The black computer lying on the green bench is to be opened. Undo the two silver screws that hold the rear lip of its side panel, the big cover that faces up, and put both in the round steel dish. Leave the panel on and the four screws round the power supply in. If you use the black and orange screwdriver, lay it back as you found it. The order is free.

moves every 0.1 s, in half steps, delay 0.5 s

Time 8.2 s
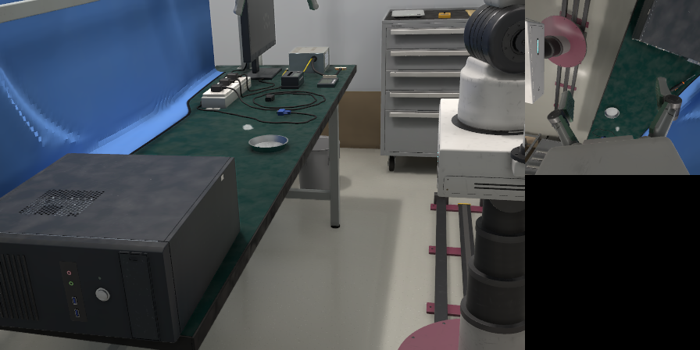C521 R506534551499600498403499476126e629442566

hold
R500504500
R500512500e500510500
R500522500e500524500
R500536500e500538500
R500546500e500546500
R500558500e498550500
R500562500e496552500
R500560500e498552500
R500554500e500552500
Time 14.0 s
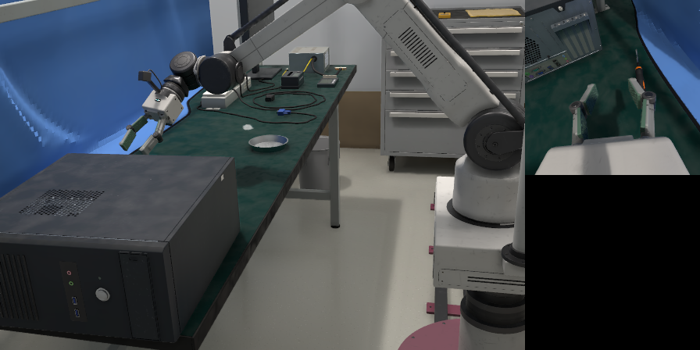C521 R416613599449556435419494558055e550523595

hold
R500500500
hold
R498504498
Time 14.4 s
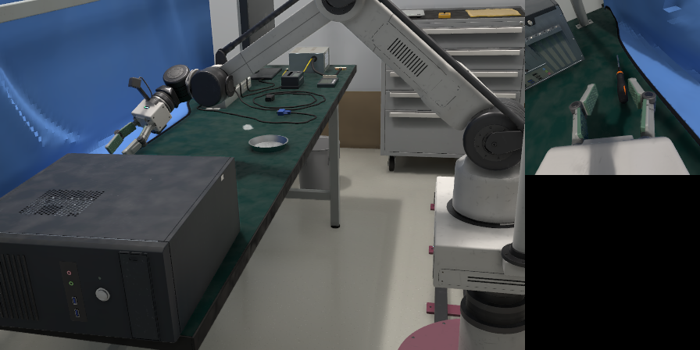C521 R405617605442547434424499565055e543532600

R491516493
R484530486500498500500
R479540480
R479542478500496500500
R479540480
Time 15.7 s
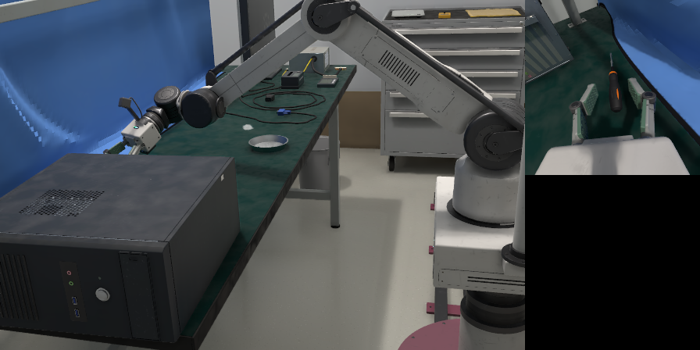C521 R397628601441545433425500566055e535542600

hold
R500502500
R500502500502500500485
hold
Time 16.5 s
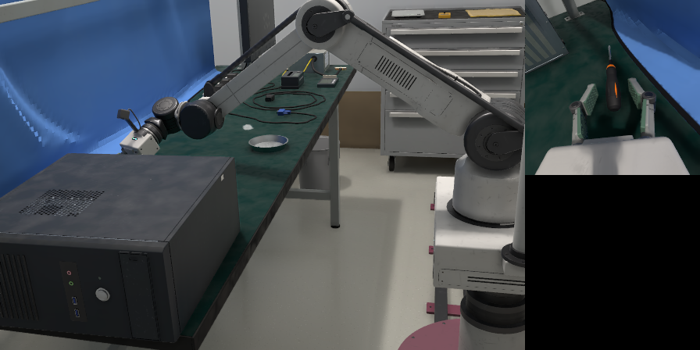C521 R396634600442545432424500565055e533546601

hold
hold
R500500500500500500460
hold
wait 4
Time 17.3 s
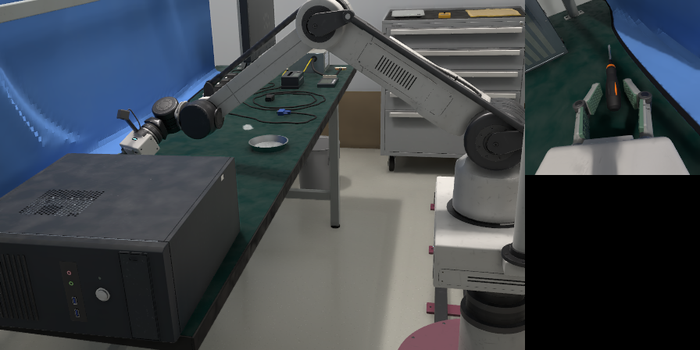C521 R396634600442546432424500565040e533546601

hold
hold
R500478500
R500458500
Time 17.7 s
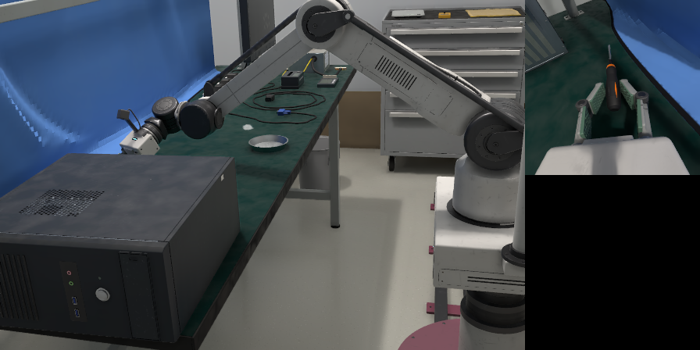C521 R396634600442546432424500565027e533546601

R500432500
R504418500
R514410498498494500500
R530408498498486500500
R542420499498474500500
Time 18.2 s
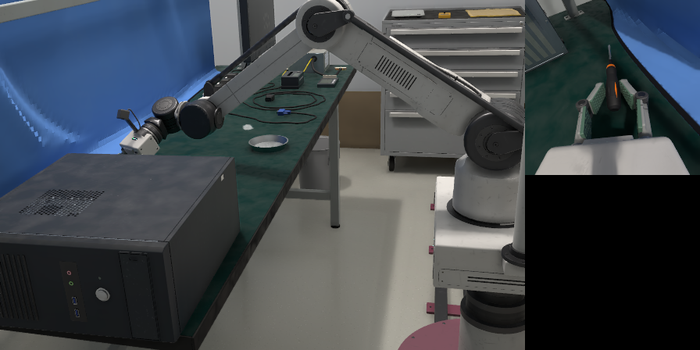C521 R396634600442546432424500565027e533545601

R556434497498466500500
R564452494498464500500
R564464492498462500500
R559470489500464500500
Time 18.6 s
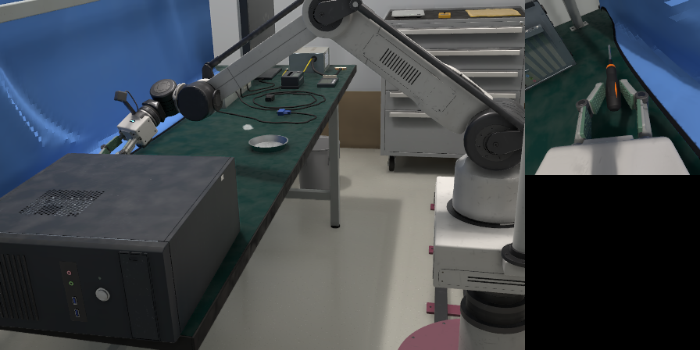C521 R397621600443546432424500564027e537539599

R555476487500466500500
R550478484500470500500
R540480481500472500500
R529484472500478498500
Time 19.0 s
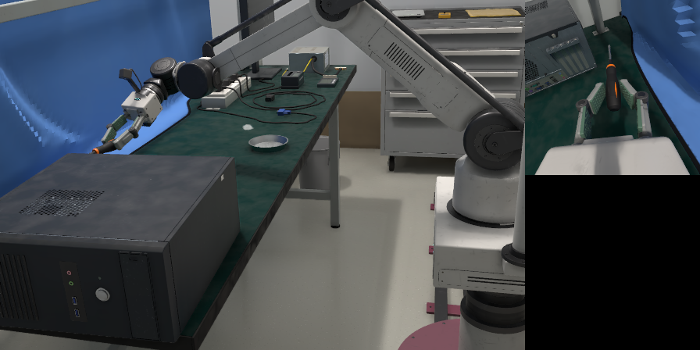C521 R406609599455546423414500551027e541534600

R518488466500482498500
R507494461
R500496464
R497500476
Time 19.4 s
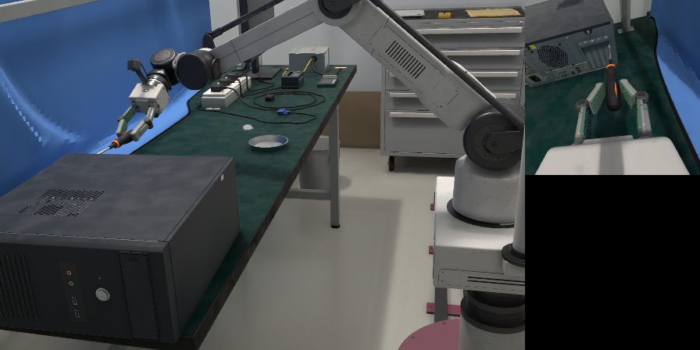C521 R416604597471546416405500532027e542533600

R499500488
hold
hold
R497498492
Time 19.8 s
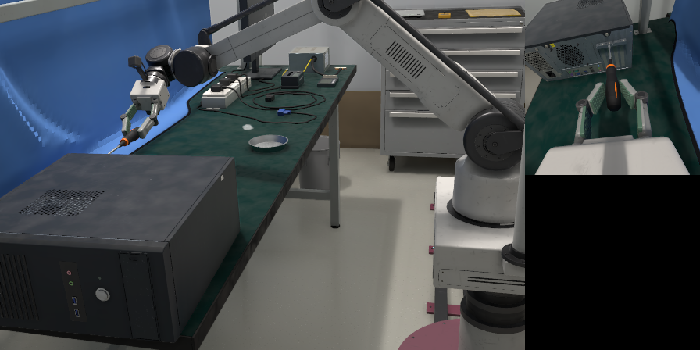C521 R420601592481546413402501521027e542533598

R496498486
R496496482
R496496484
R496496486
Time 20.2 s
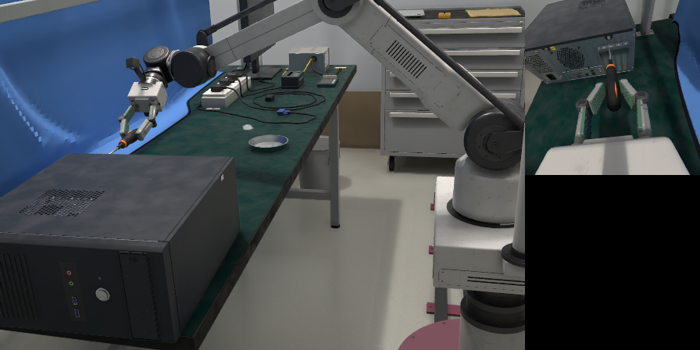C521 R419601589482546413402501521027e542533597

R494498487
R496498486
R497498488
R497498490
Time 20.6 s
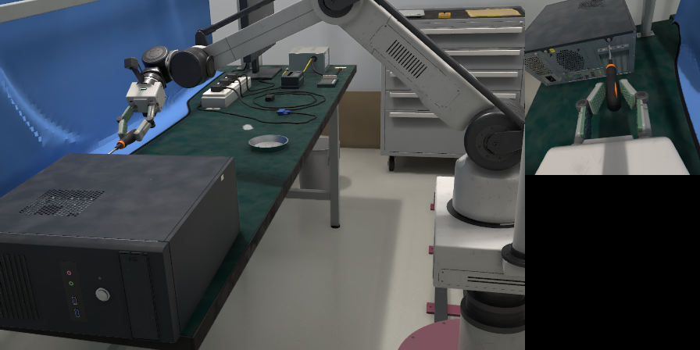C521 R419601586482546413402501521027e542532596

R497498490
R497500492
R499500492
R499500492
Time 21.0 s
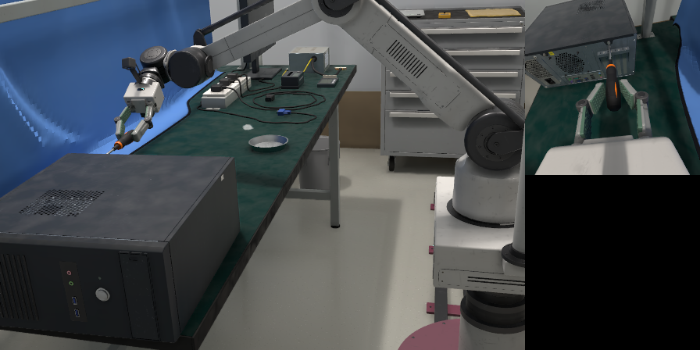C521 R418601584482546413402501521027e541532595

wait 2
R496500497
R494500499
R496500498
R502500498
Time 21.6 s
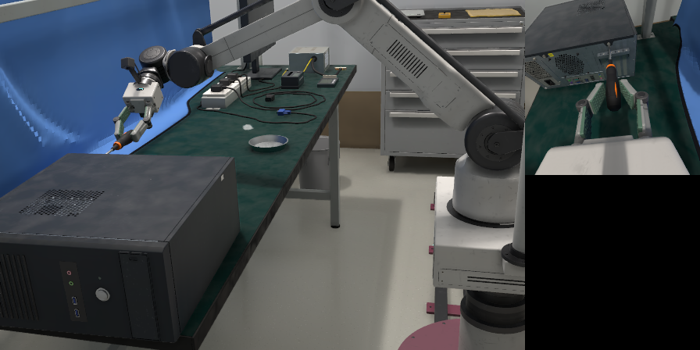C521 R418600583482546413402501521027e542532595

R505500495
R505500495
hold
R498498496
R494498499
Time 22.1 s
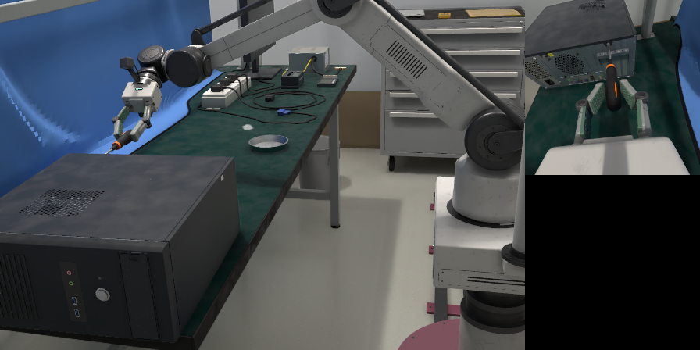C521 R417600583482546413402501520027e541532595

R494498499
hold
R502500496
R503500496
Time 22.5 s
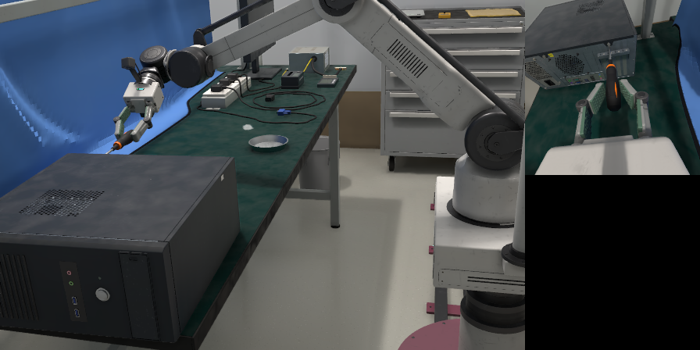C521 R418600583481546413402501522027e542531595

R505502495
R502504496
R498504498
R494504499
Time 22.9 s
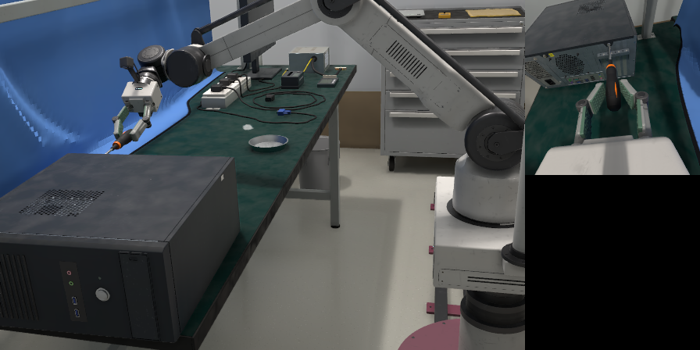C521 R417600583483546413402501520027e541532595

R494504499
hold
R502500496
R503498496
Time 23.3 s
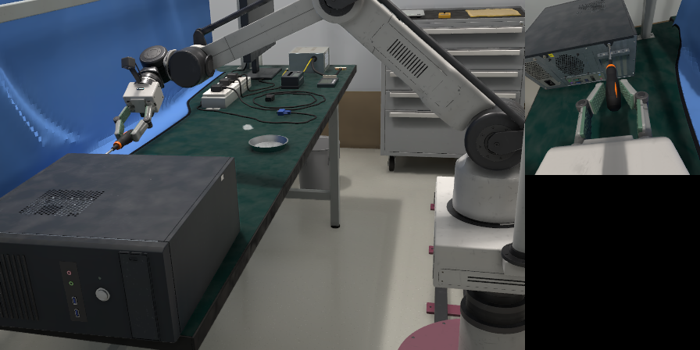C521 R418600583481546413402501521027e542531595

R505496495
R501498494
R499498494
hold
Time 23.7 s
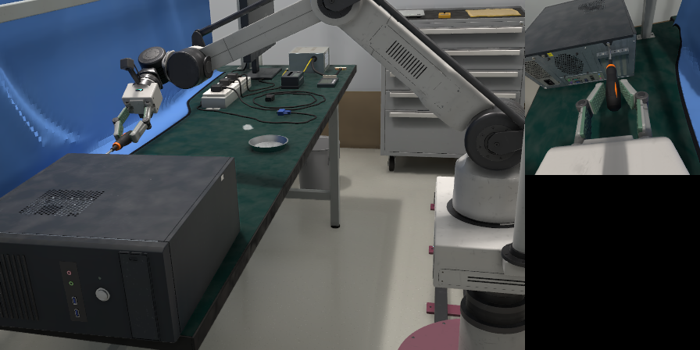C521 R417601583482546413402501521027e541533595

R497500494
hold
hold
R500500500
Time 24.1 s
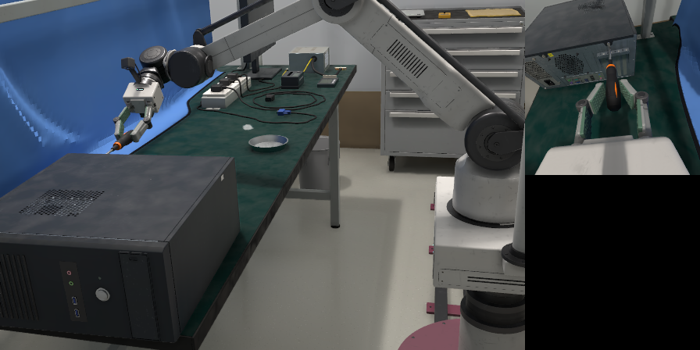C521 R418600583481546413402501522027e542532595

R502500504
R503500506
hold
hold
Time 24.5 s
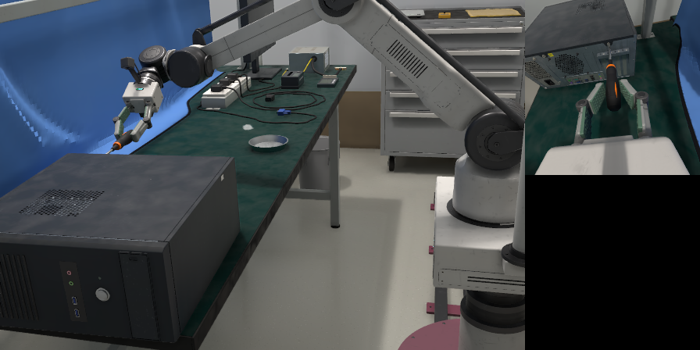C521 R418600583482546413402501521027e541532595

hold
hold
R496500497
R493500495
R495500495
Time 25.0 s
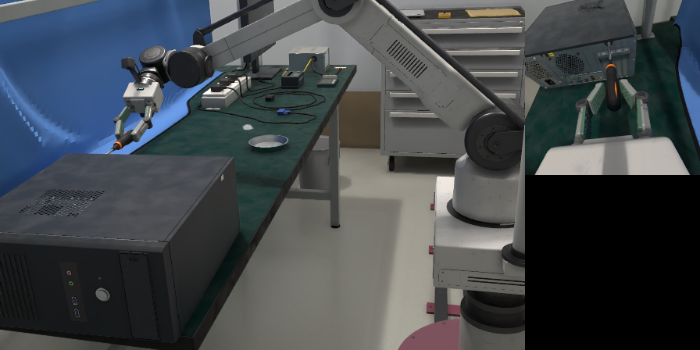C521 R418600584482546413402501521027e541532595

R502498496
R506498497
R508500497
R504502498
R498502498
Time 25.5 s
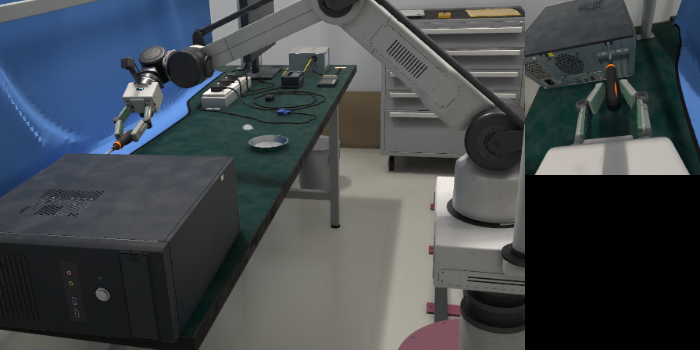C521 R417600583482546413402501521027e541532595

R494502501
R492502501
R496502498
R502502498
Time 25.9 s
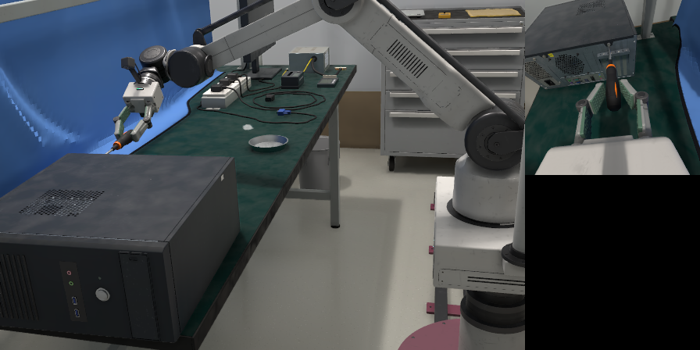C521 R418600583481546413402501521027e542532595

R506500497
R508498497
R504496498
R498494498
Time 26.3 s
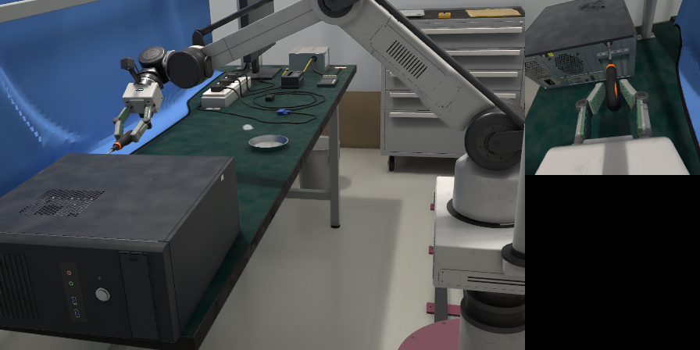C521 R417601583482546413402501521027e541532595

R494494499
R492496499
R496498498
R500500500
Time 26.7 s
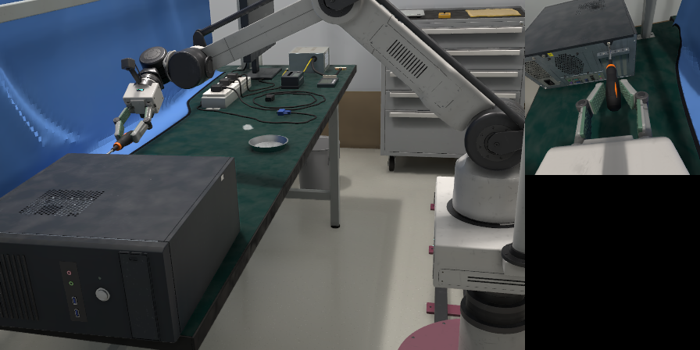C521 R418601583481546413402501521027e542532595

R504502500
R504504500
hold
R498502498
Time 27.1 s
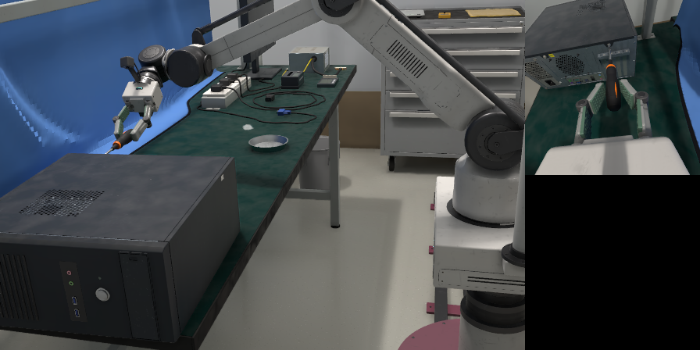C521 R417600583482546413402501520027e541532595

hold
hold
hold
R502500500486502504500
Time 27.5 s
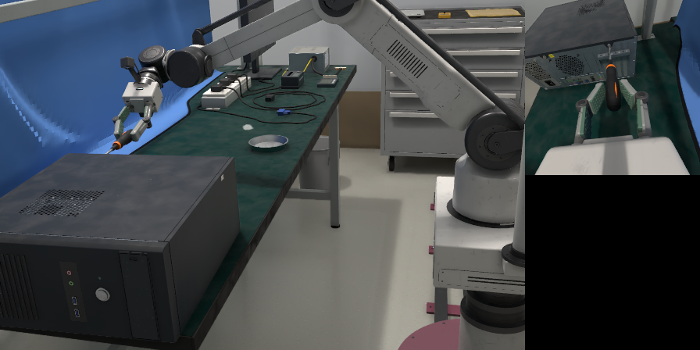C521 R418600583482546413402501521027e542532595

R502500500474502505500
R500502500463502509500
R500502500461500509500
R500502500459500509500
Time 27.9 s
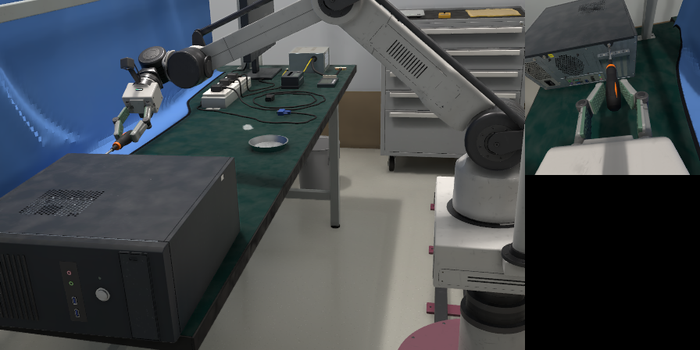C521 R418600582482546413402501521027e541532595

R500502500459500509500
R500502498459500509500
R500502498463500509500
R500500498472500505500
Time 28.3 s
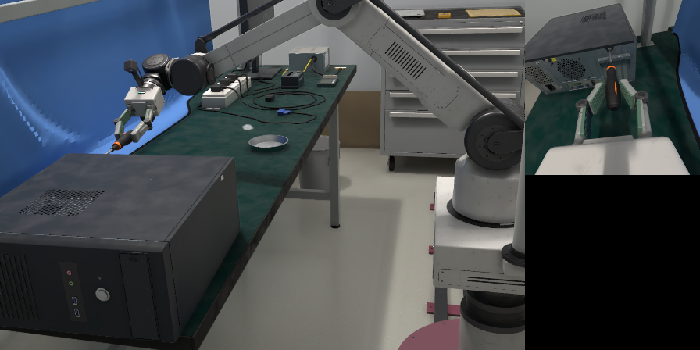C521 R418600583480535408402501521027e540534596

hold
hold
hold
hold
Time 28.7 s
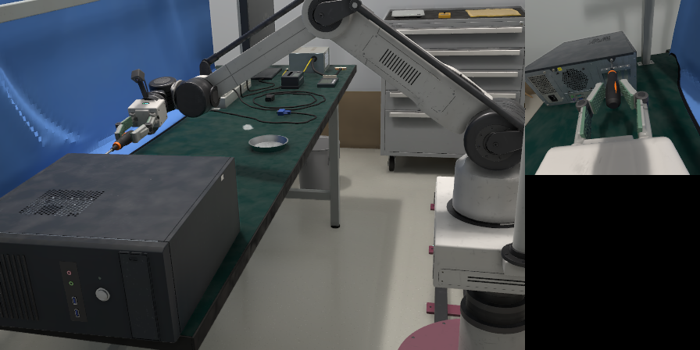C521 R418601583479511403402500521027e536541600

R502498498507502523500
R502496498514502549500
R502498498520502582500
R500500498525500606500
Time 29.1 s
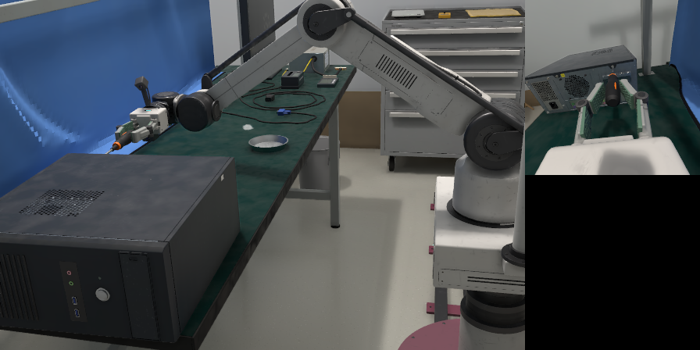C521 R418601583479499402402501521027e534545601

R500502498527500624500
R502500498530502627500
R500502498528502630500
R500502498528502630500
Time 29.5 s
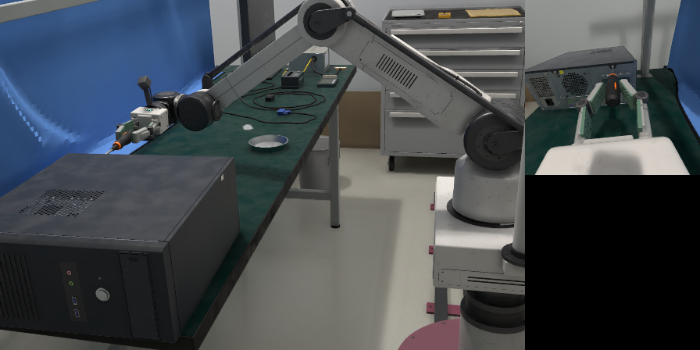C521 R418601583478500402403489522027e534544601

R498502498528502630500
R500500498528502628500
R500500498528502628500
R498500500528500628500
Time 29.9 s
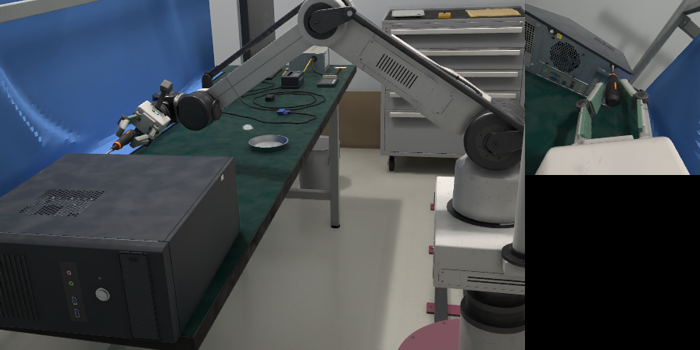C521 R418601583479500402432428515027e534544601

R498502500528500630500
R498502500528500628500
R498502500528500628500
R496502500528500628500
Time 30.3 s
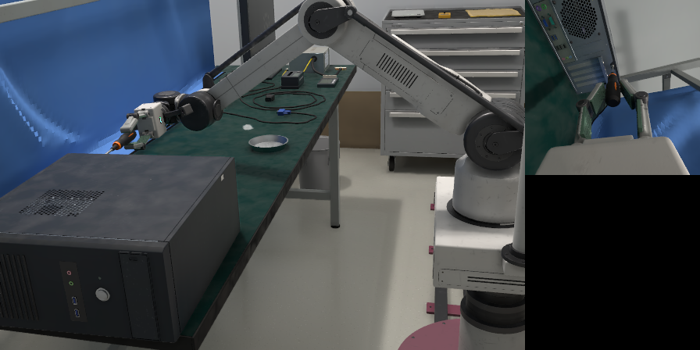C521 R419602583478501402501400499027e534544601

R496502500528500628500
R494498501530500627500
R496496498529502625500
R496496498529502625500
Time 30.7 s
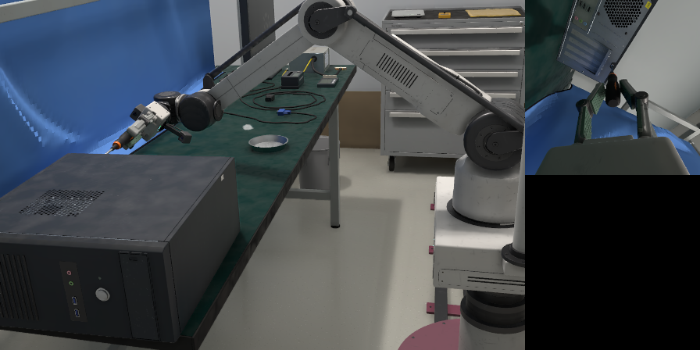C521 R418602583478500403570430484027e534544601

R498498498528504628500
R498500500526504628500
R498498500526504628500
R496496500525502620500
